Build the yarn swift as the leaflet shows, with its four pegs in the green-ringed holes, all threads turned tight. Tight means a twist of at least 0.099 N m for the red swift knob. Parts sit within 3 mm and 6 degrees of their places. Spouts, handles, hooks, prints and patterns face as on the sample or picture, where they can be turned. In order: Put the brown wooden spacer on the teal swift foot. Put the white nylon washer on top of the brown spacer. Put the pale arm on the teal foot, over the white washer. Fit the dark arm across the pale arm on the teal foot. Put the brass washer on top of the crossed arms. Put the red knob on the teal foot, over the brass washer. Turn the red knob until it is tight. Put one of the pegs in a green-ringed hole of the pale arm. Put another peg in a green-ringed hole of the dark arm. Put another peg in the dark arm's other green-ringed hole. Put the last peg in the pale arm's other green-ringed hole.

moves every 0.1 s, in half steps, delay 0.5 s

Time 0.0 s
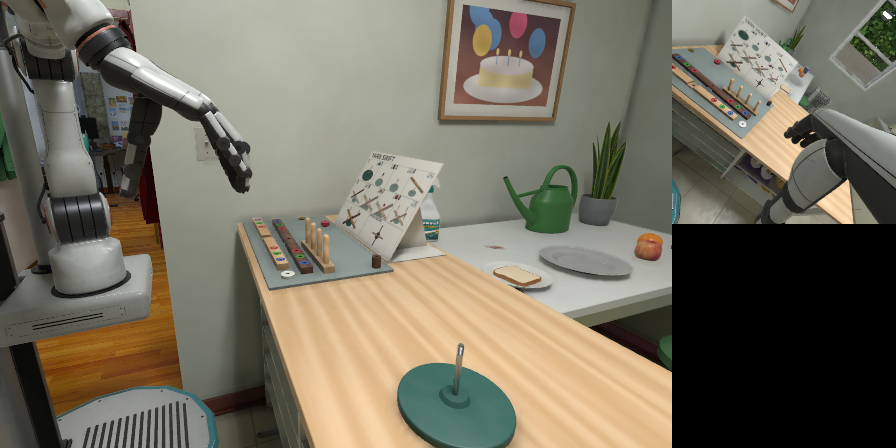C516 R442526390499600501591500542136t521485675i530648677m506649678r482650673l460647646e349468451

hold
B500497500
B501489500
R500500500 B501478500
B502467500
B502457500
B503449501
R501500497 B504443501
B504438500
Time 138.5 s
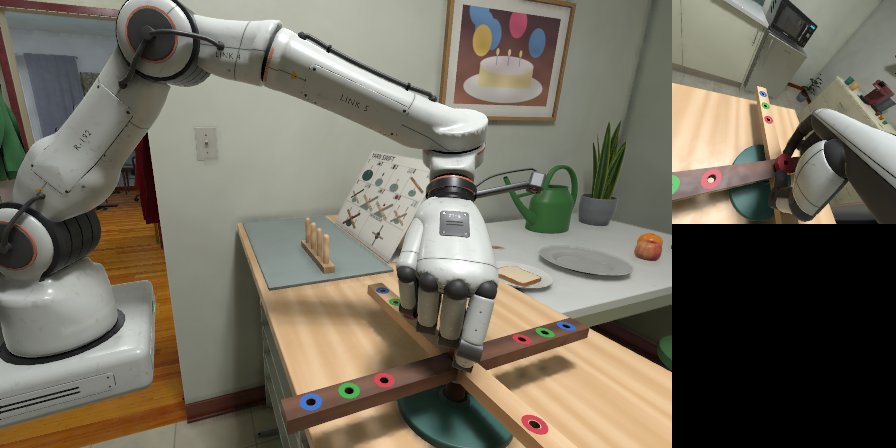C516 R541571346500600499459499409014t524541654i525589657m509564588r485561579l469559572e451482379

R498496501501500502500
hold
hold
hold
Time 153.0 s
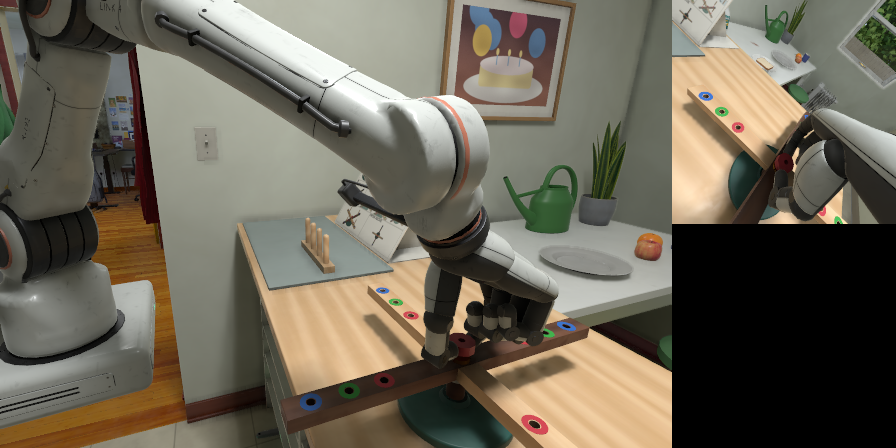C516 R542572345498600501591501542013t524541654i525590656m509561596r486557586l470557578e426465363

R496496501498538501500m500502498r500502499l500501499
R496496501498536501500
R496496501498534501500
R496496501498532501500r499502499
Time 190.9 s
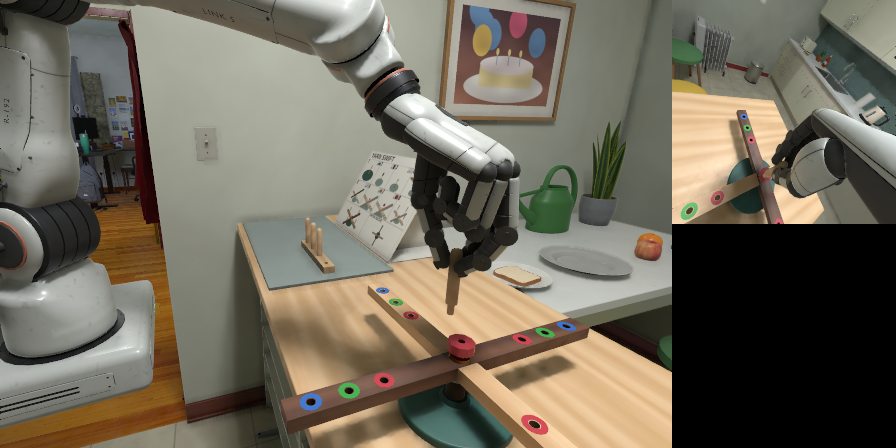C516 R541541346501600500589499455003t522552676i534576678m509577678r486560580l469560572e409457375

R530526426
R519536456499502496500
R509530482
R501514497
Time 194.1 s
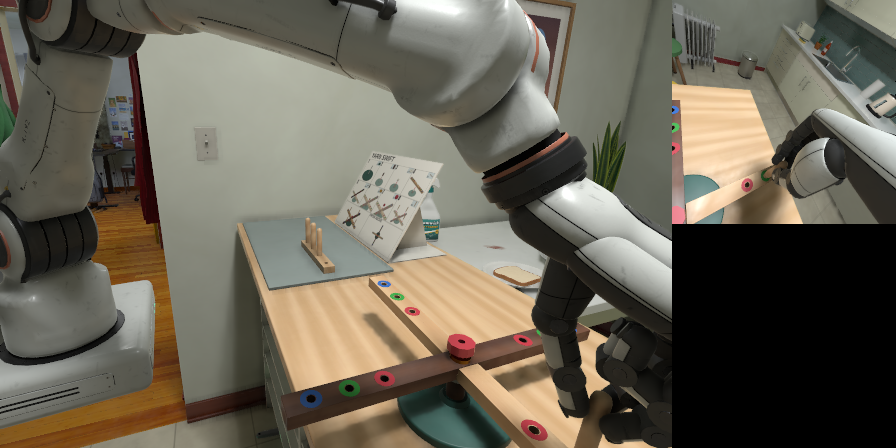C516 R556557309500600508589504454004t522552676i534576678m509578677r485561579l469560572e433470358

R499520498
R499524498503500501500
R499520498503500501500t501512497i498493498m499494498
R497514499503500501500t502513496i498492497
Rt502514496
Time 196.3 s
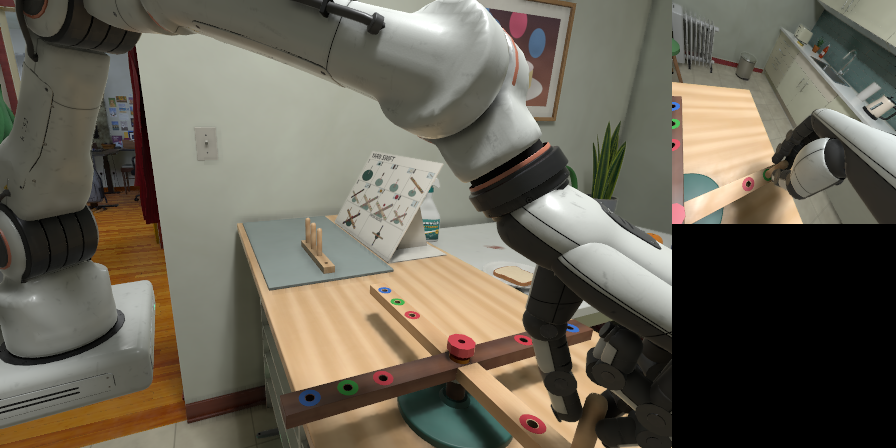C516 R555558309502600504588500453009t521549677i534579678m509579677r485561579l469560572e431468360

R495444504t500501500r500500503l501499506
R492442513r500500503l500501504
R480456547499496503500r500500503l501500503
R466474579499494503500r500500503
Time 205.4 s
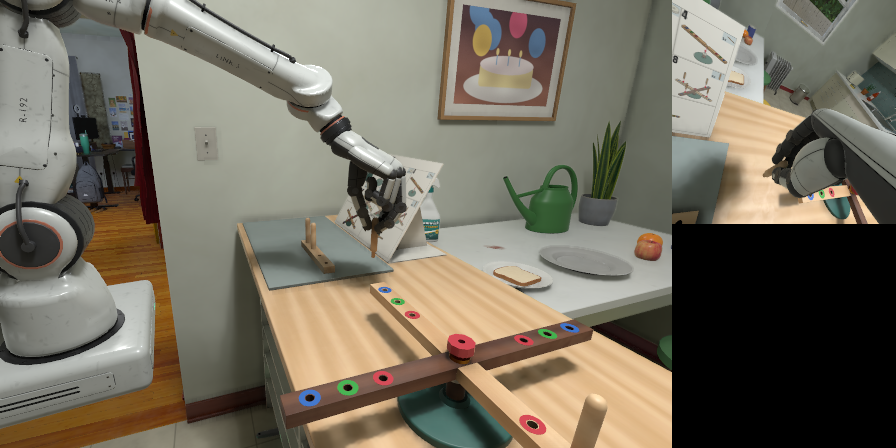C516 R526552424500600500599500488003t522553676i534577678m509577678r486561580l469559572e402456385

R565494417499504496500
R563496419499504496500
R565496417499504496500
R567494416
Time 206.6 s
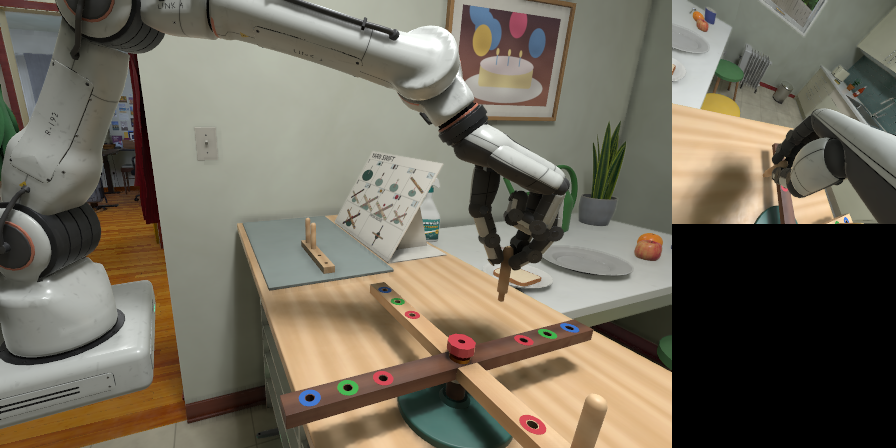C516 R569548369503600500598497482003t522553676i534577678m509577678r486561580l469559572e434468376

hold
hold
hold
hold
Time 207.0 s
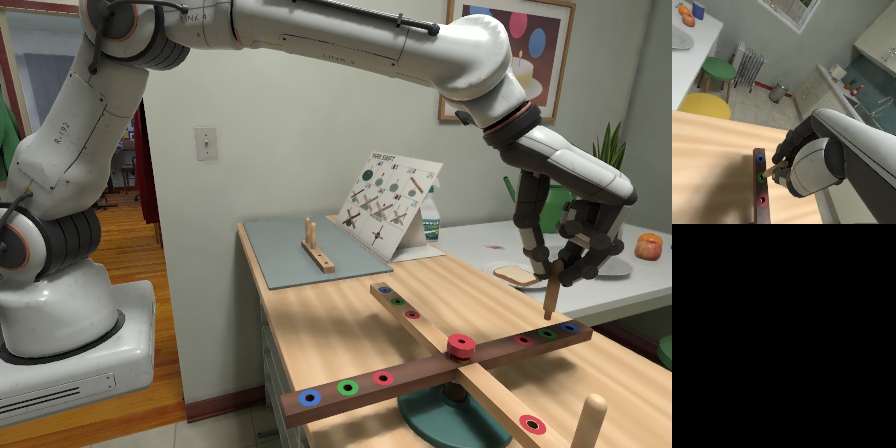C516 R577548360503600500598497481003t522553676i534577678m509577678r486561580l469559572e439471373

hold
R497496503
R495496504
hold
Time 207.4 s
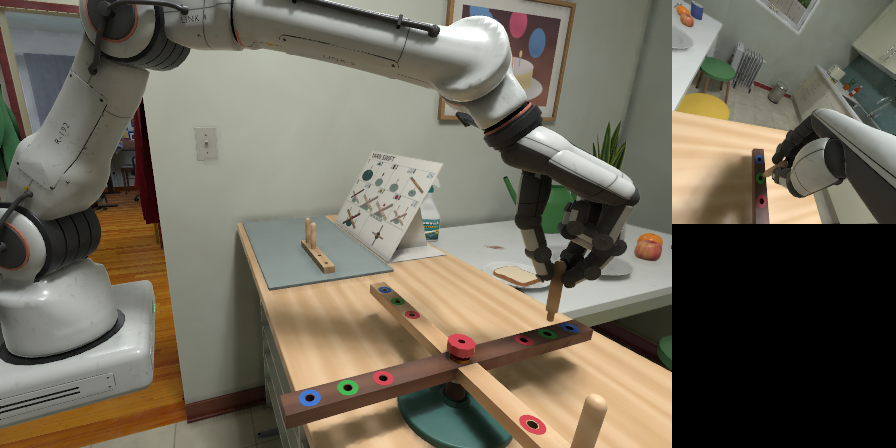C516 R577549360504600499598496481003t522553676i534577678m509577678r486561580l469559572e439471373

hold
R498498501
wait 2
Rt500513495
hold
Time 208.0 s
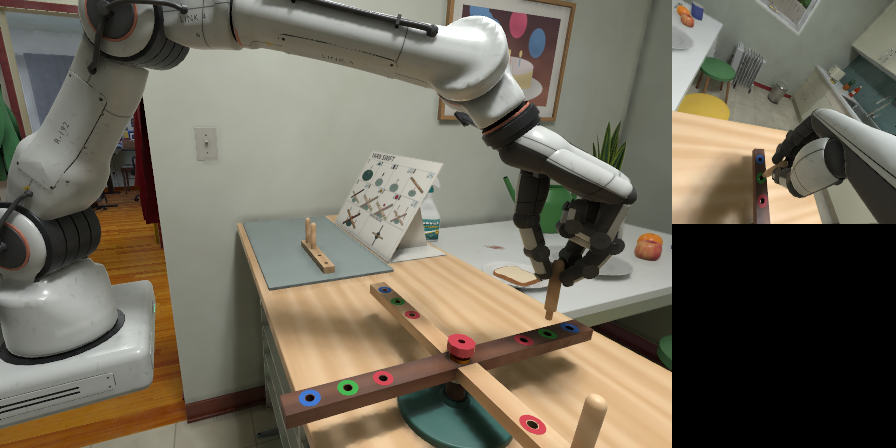C516 R577548360504600499598496481003t522553676i534577678m509577678r486561580l469559572e438471374

hold
R501510497501500504500
R505524496500500506500t499509498i499495499m500495498
R505526496
R499518498501500502500i499495498
R498514501501502502500
R501516502499502504500
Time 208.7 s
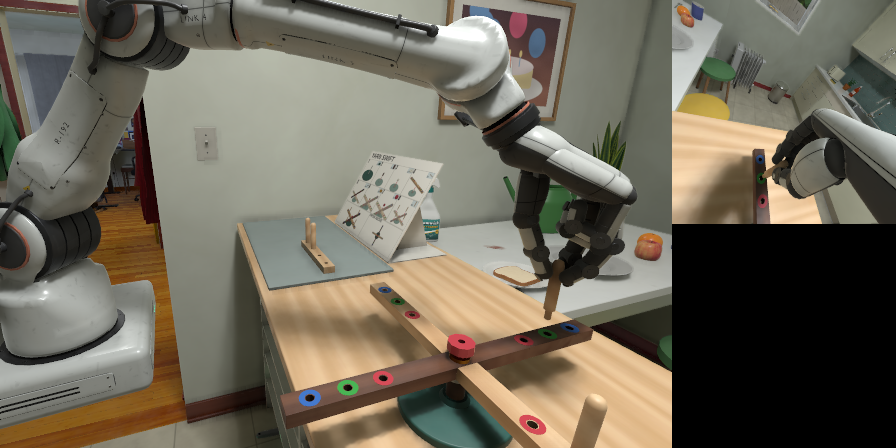C516 R577548360504600499598496481003t522553676i534577678m509577678r486561580l469559572e440472373

R503518503498500505500
R503518503496498506500
R501510502498500505500
hold
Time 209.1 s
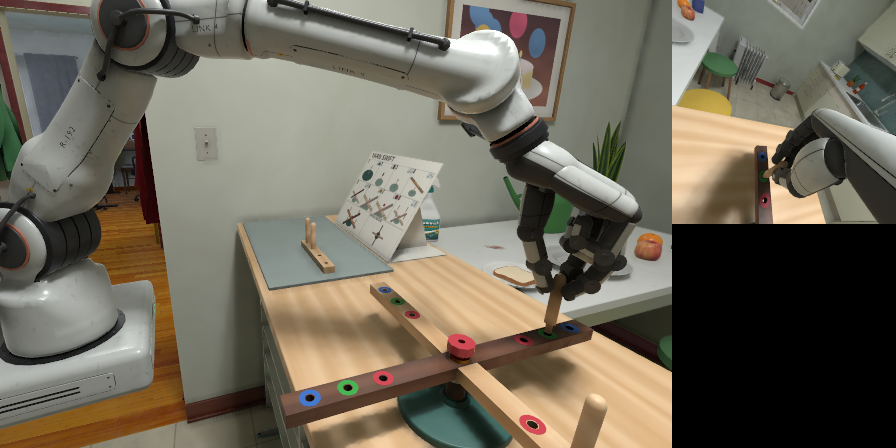C516 R578554360500600500598500481004t521552677i534577678m509577678r486561580l469559572e442474373

hold
hold
hold
R500510500498500501500
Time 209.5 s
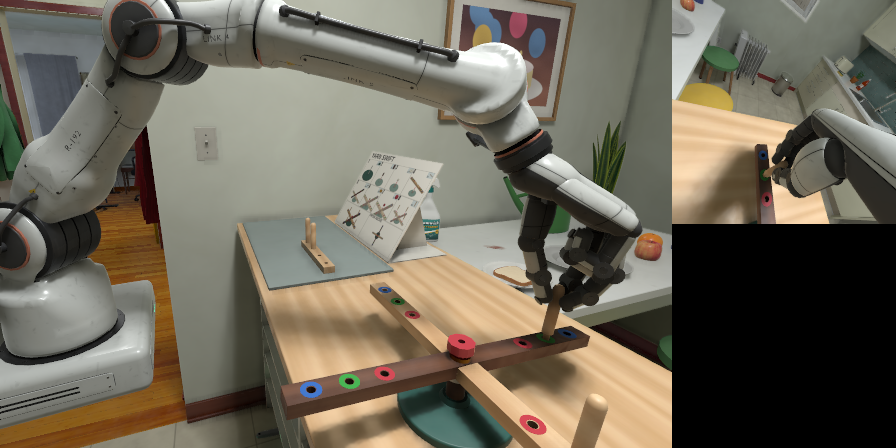C516 R578558360496600498598504481003t521553676i534577678m509577678r486561580l469559572e446477373

R501520502499500503500t501510497m500495497
R501524502499500504500
R500518500t501512496i498494498m500494497
R498514501t501514495i498494498
R496514501m499494497
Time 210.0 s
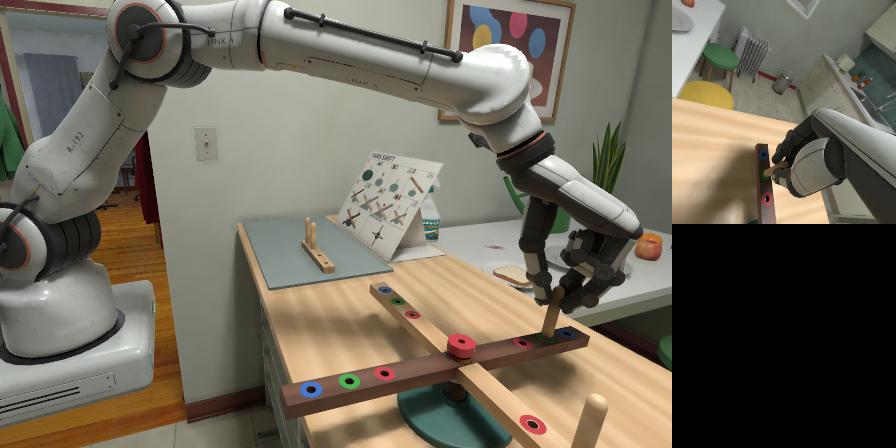C516 R578558360495600498598504480003t521553676i534577678m509577678r486561580l469559572e446477373

hold
Ri498493498
hold
R496512499499500503500
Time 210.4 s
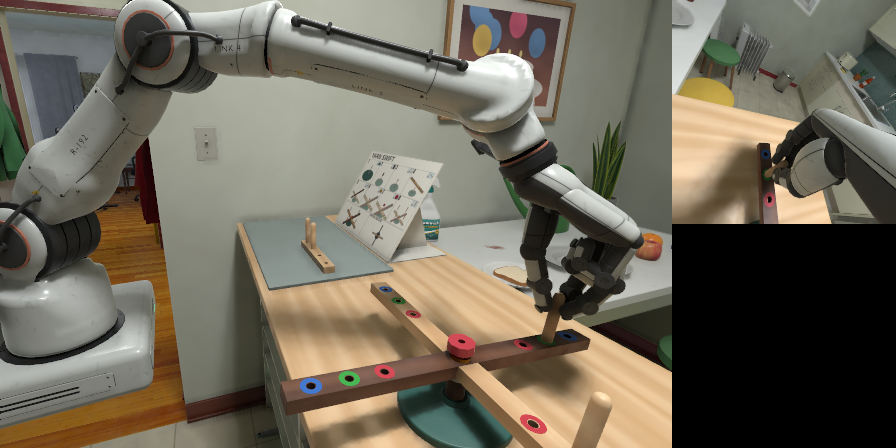C516 R579561360494600497598506480003t521552676i534577678m509577677r486561580l469559572e448479373

hold
hold
R493502498503500497500
R489492498504500492500
R486484496503500490500
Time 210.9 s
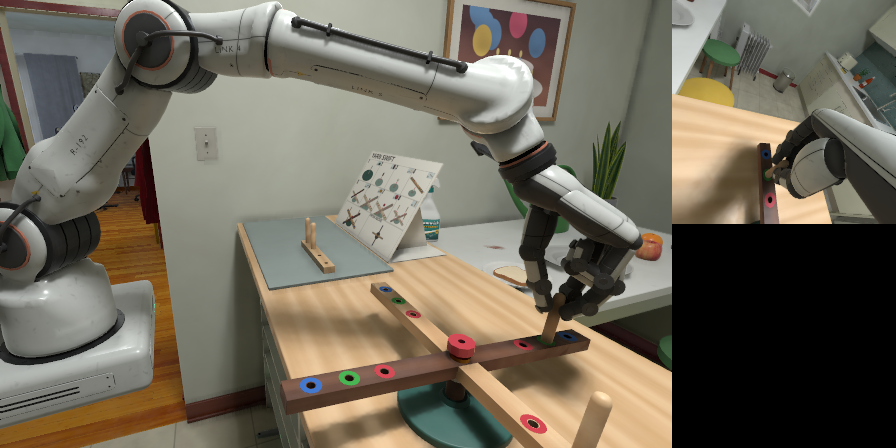C516 R579561360493600497598506480002t521553676i534577678m508577677r486561580l469559572e448479373

R488478496503500490500t501510497i499494498m500495498
Rt500503499i500498499m500498499
R496492499501500497500t500499500i500501500m500501500
R499498503t500499500
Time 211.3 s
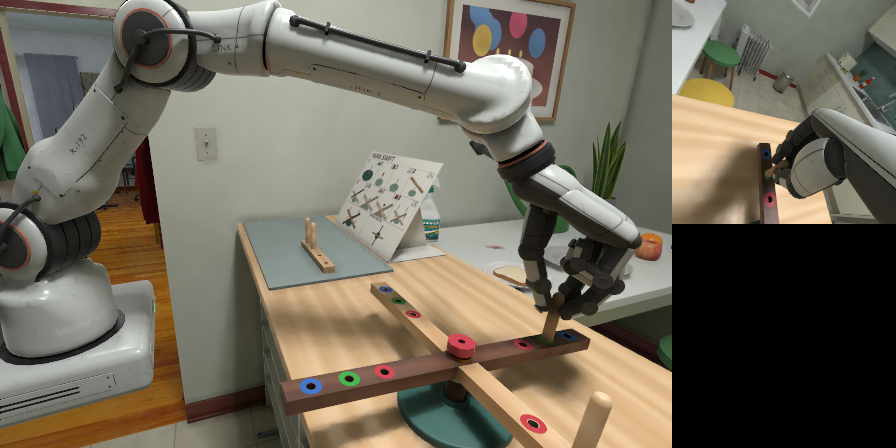C516 R578561360496600498598504481003t521553676i534577678m508577677r486561580l469559572e446477373

Rt500498500i499502500m500502500
Rt500498500i499502500m500503500
Rt500494500i500507500m500507500r500499502l500499502
R498498501500502500500t500490500i501516500m500513500r500500505l500500504
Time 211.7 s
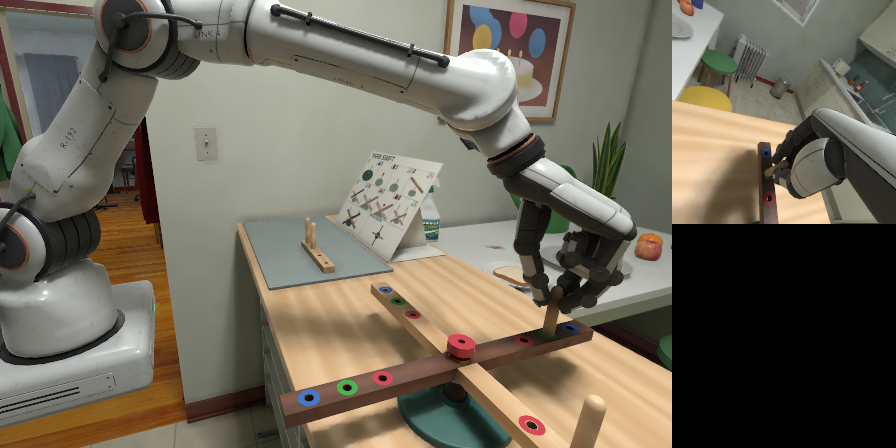C516 R577558360500600499598500481004t521552676i534577678m508578677r486561580l469559572e443474373

R498494501t500492500i500511499m501509500r500497508l500498504
R496476501500500500500t500497501i500505500m501505501r500499504l501497508
R496454501500498500500r500496506
R493440504t500501500i500499500r500497505l500501504
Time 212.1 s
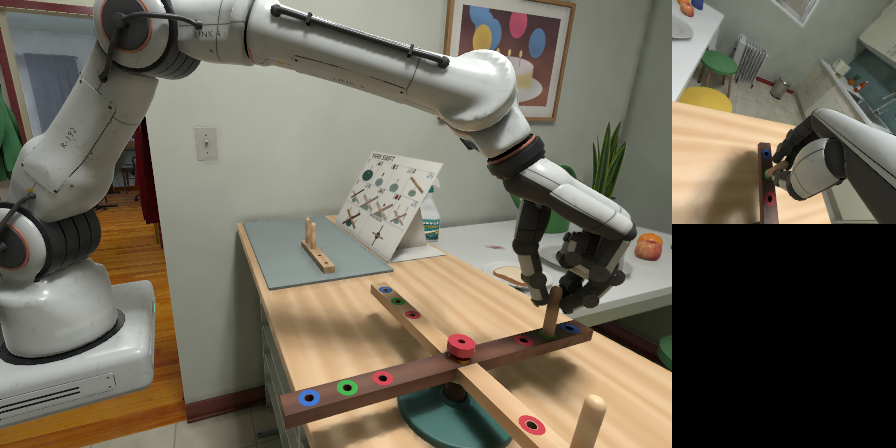C516 R578558360500600499598500481011t521549676i533581679m508581677r486561580l469559573e443474373

R486444513r500498505l501500503
R464460542500496500500r500500503
R442476571500492500500r500501502
R430488587500492500500l501499501
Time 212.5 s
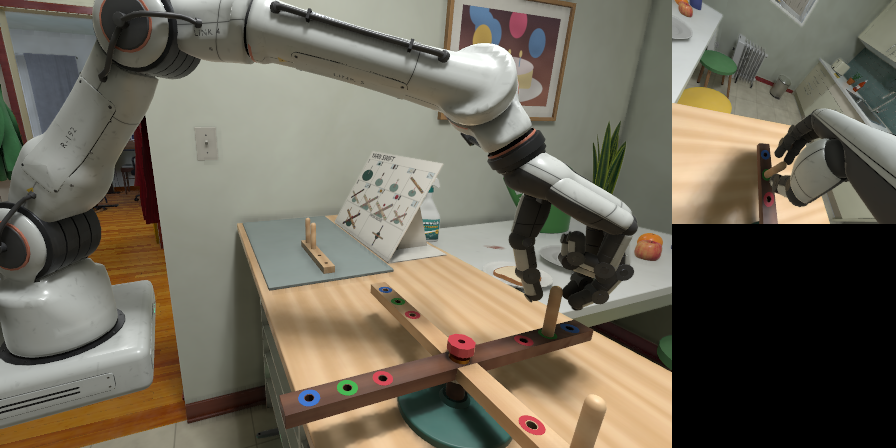C516 R578553360500600500598499480028t521542677i534591678m509591678r486558587l469556581e442473373

R429496590501492502500
R427500590501492502500r500500501
R427500588501492502500
R428498588501492502500
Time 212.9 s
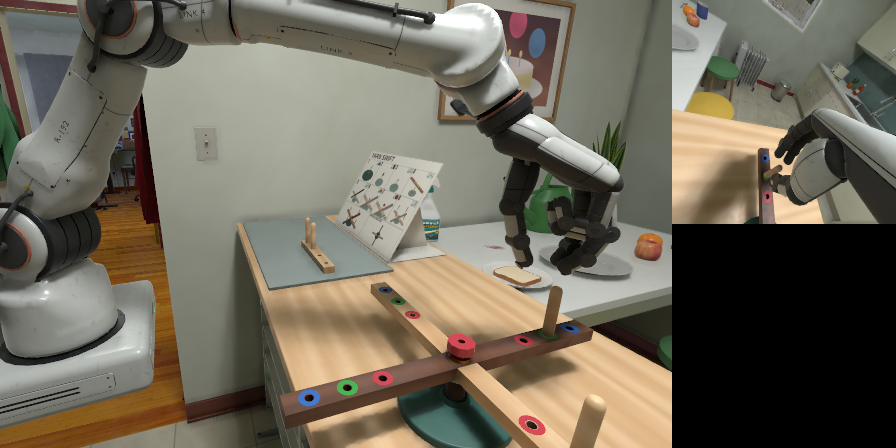C516 R571545368501600500599499483027t521542676i534591678m509591678r486557593l470556584e434468376

R430500587501492502500
R428504588501492502500
R427506590501492504500
R430508587501494504500
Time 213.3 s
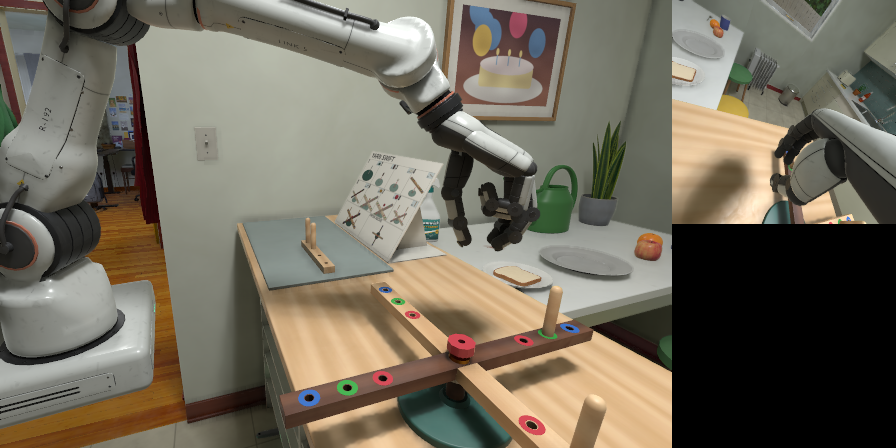C516 R556544388501600499599499489027t521542676i534591678m509591678r486557594l470555585e420460381

R432510586501494502500
R429512590501494502500
R430512587503492503500
R432514585503492503500
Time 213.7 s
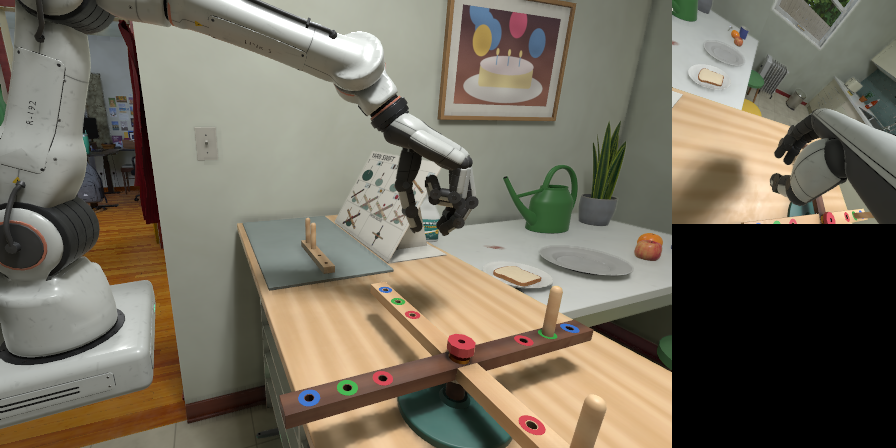C516 R540545408501600499600499495027t521542676i534591678m509591678r486557594l470555585e408457384

R433514584501490502500
R433514588501490502500
R432516586503490503500
R430518587503490503500
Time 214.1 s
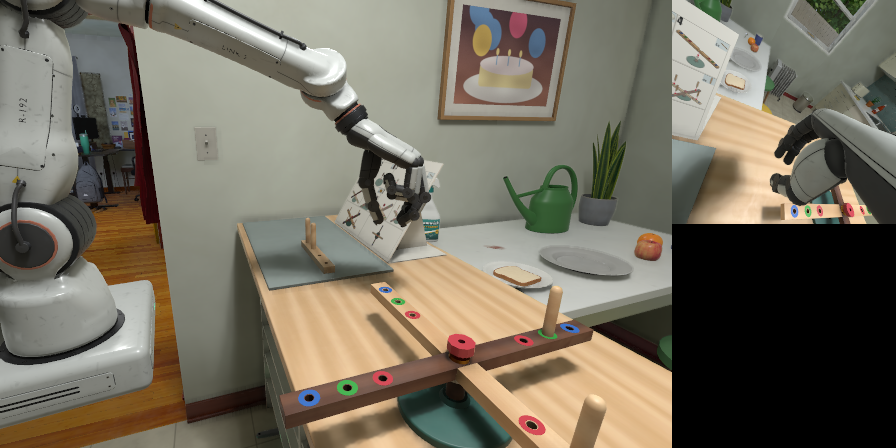C516 R525548427501600499600499500027t521542676i534591678m509591678r486557594l470555585e400455385

R432516586501490502500
R432516586501490502500
R434518586503492501500
R433518584503492501500
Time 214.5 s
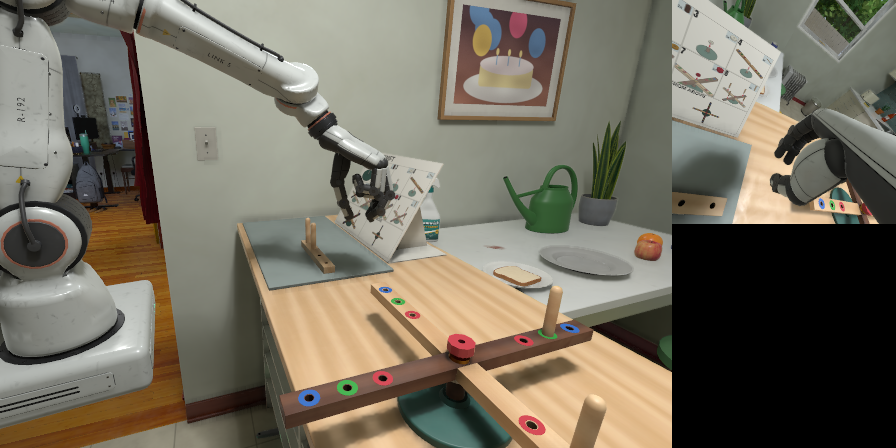C516 R511551446501600499600500506027t521542676i534591678m509591678r486557594l470555585e396455385

R437518581501492504500
R451514561501492504500
R469508540
R485504518503498501500
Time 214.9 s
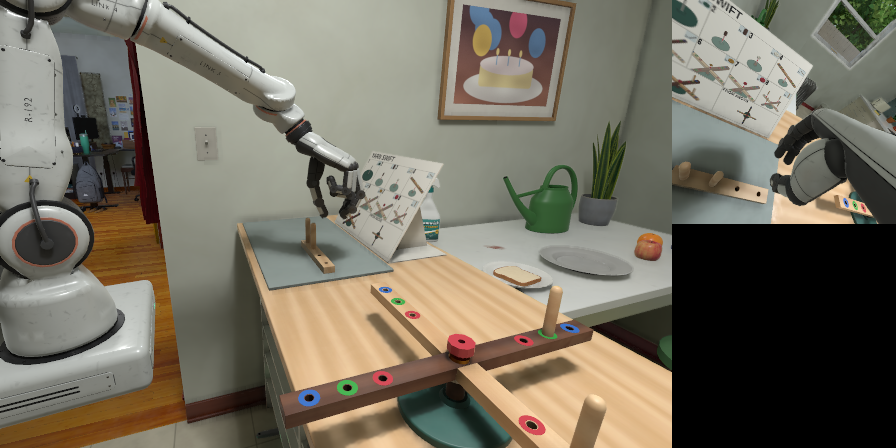C516 R496555465501600499599499513027t521542676i534591678m509591678r486557594l470555585e395455388

hold
hold
hold
hold
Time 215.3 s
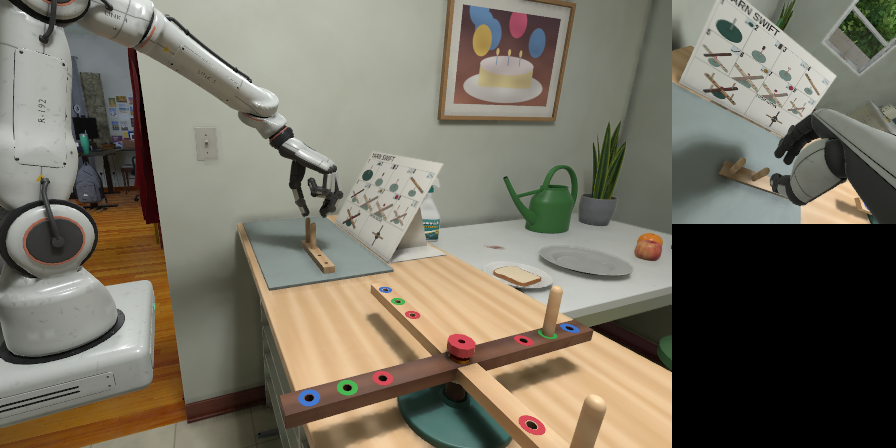C516 R486558480500600499598500518027t521542676i534591678m509591678r486557594l470555585e396456392

hold
hold
R502498495
hold
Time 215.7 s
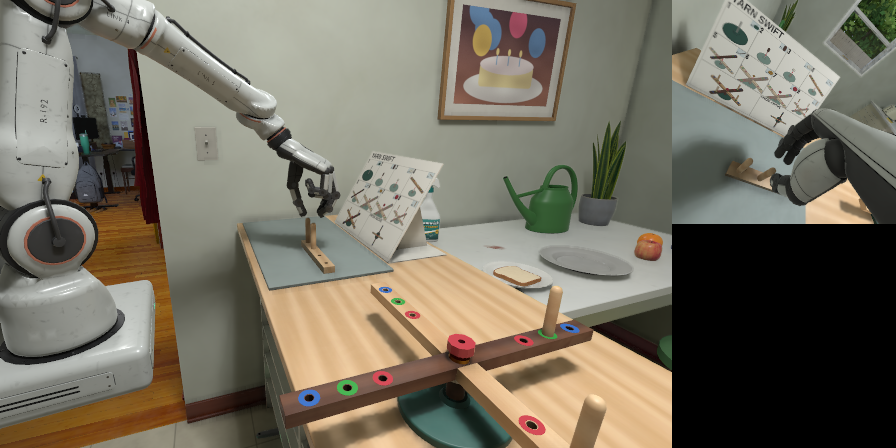C516 R485559480500600500598500518027t521542676i534591678m509591678r486557594l470555585e396456392

R501498496
hold
hold
hold
hold
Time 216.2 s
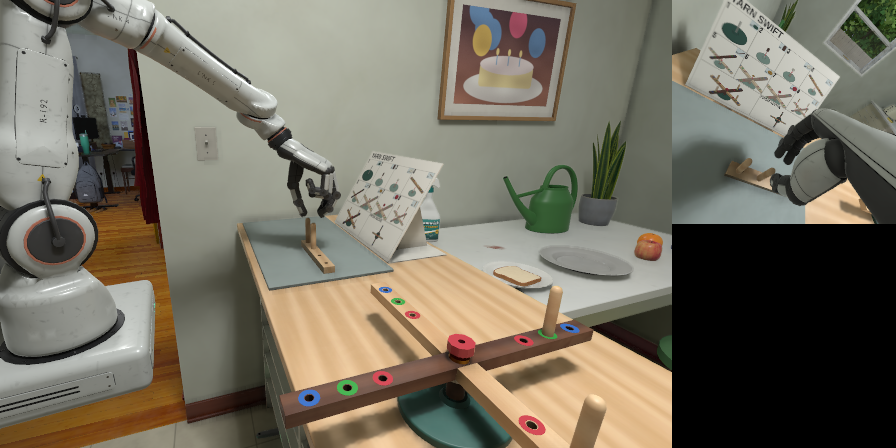C516 R486558480500600500598501518027t521542676i534591678m509591678r486557594l470555585e396456392

hold
R499516498
R499536498
R499546498
R499542498
R499532496
R499524496
R499510498
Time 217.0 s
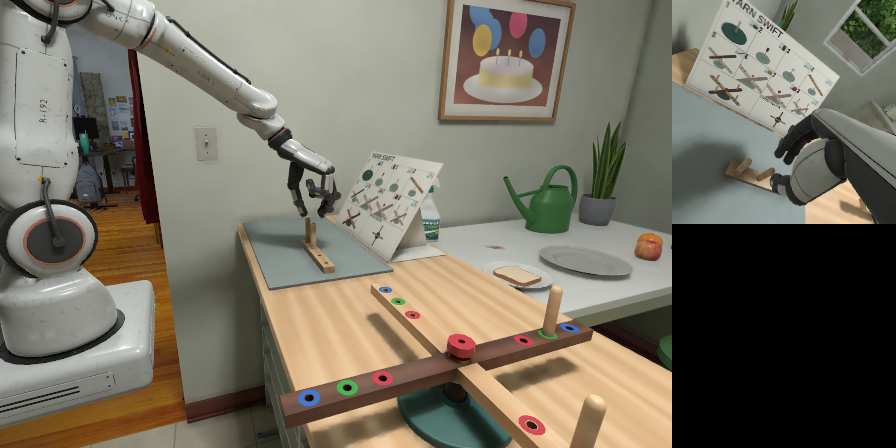C516 R485561480500600500598501518027t521542676i534591678m509591678r486557594l470555585e397456393

hold
hold
hold
hold
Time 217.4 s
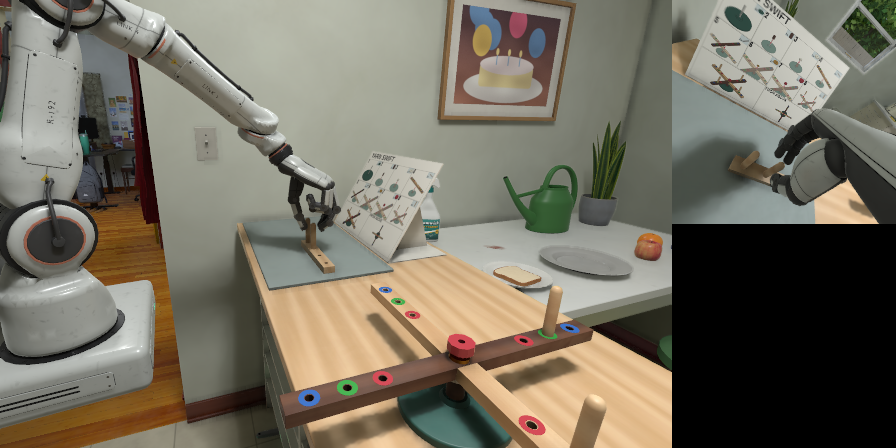C516 R485570480499600500598501518027t521542676i534591678m509591678r486557594l470555585e399457396

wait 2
Rt500504500i500495500m500494500
hold
Rt500504500i500495500m500494500
Rt500504500i500495500m500494500
Ri500495500m500494500
Rt500504500i500495500m500494500
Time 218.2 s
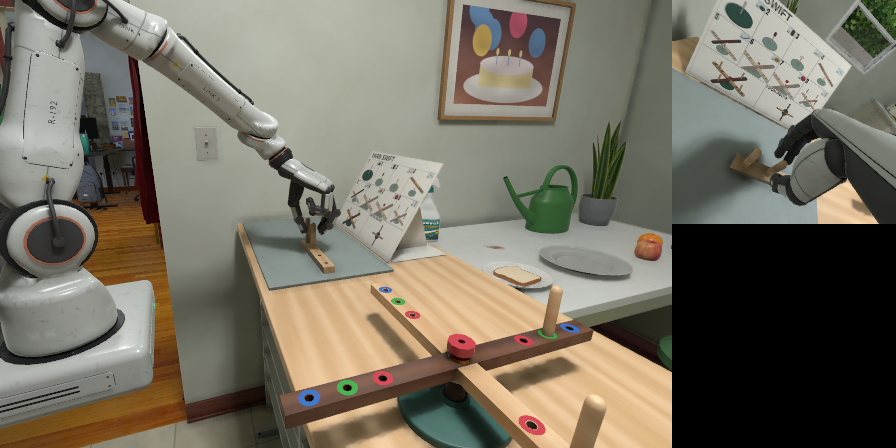C516 R485570480500600500598501518027t521542676i534591678m509591678r486557594l470555585e399457396

Rt500504500i500494500m500494500
Rt500504500i500495500m500494500
Rt500499500i500494500m500499499
Rt500505498i499498499m500498498r500501499
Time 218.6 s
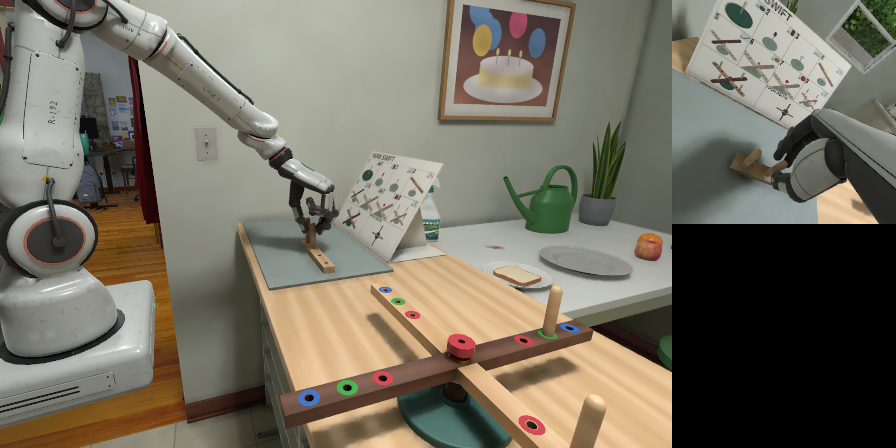C516 R485570480500600500598501518014t521548676i534584678m509582678r486557594l470555585e399457396

Rt501512496i498496498m499496497r500500496l500501497
Rt502515496m499495498l501500496
R499488498t501510497m500496498r500500496l501501496
R499470498i499494498r500500496l501501496
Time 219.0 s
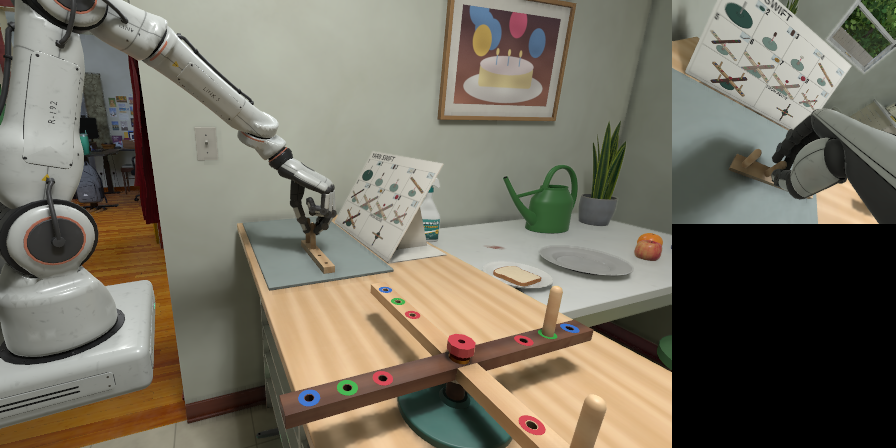C516 R485570480500600500598500518006t521550677i534579679m509576679r486557594l470555585e399457396

R501456485t501508498i499493497r500500496
R504452463r500501496l500501497
R508458436500502500500r500501496l500501497
R513468413500504500500
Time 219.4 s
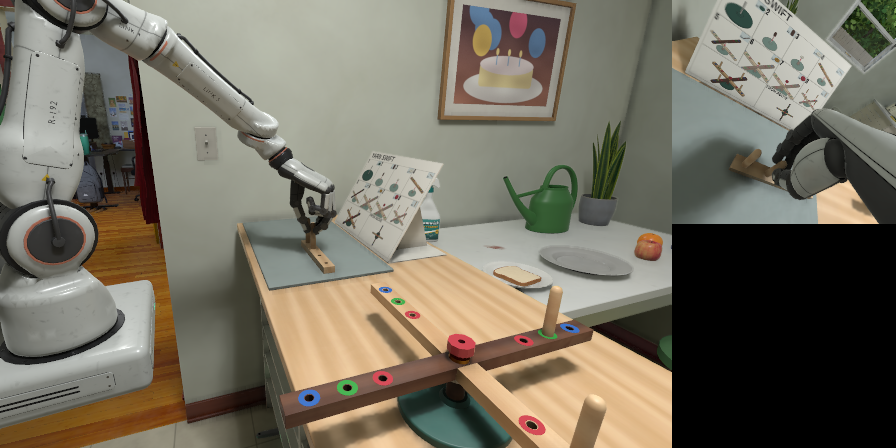C516 R485570480499600500598501518003t521553676i534579679m508575677r486557590l470555581e399457396

R515478400500506500500t501510497i498493498m499496499r499501496l500501497
R515480394t501512496i498492497m499495498l500501497
R512480392499504498500t501513496r499501497
R515480394497506499500i498491497r500502498l500501498
